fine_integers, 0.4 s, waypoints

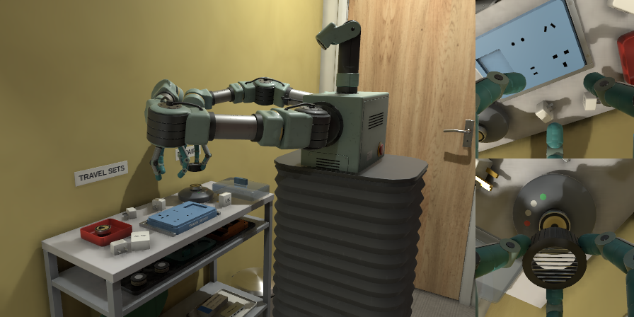R 562 80 131, 0 0 -100, 100 7 0, 51, tips 0 -33 145, 29 16 146, -29 17 146. L 463 324 169, 5 0 -100, -11 99 0, 62, tips 0 39 147, 34 -20 147, -34 -19 147. Base. Camera -373 1147 472, 56 -80 -22, -82 -57 0
56203,7984,13081,21429,22947,6,5080,0,-3330,14549,2876,1628,14626,-2940,1679,14584,46315,32389,16885,-1696,30846,-17,6188,0,3917,14698,3371,-1963,14686,-3362,-1905,14679,0,0,0

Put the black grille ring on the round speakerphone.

55988,8299,7817,21427,22951,-8,3601,-100,-1126,13657,466,140,13526,-243,-115,13186,46319,32383,16877,-1695,30847,-17,6240,0,3926,14696,3396,-1964,14710,-3428,-1912,14675,2,12,4
